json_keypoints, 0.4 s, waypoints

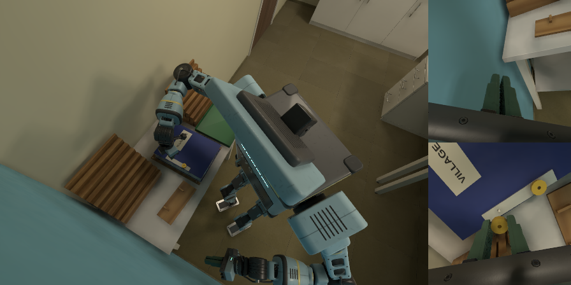R 343 -324 128, 0 0 -100, -23 97 0, 24. L 371 194 118, 75 -51 -43, -66 -48 -57, 4. Base. Camera 400 170 1126, -26 -41 -87, -90 44 6
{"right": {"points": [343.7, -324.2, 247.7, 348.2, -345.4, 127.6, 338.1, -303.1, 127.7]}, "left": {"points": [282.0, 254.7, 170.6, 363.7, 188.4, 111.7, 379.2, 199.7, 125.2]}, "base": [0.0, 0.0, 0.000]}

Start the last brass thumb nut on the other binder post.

{"right": {"points": [343.1, -324.2, 235.1, 345.0, -334.1, 115.1, 340.3, -314.6, 115.2]}, "left": {"points": [281.9, 255.0, 170.5, 362.5, 187.8, 110.7, 380.2, 200.7, 126.1]}, "base": [0.0, -0.2, 0.000]}
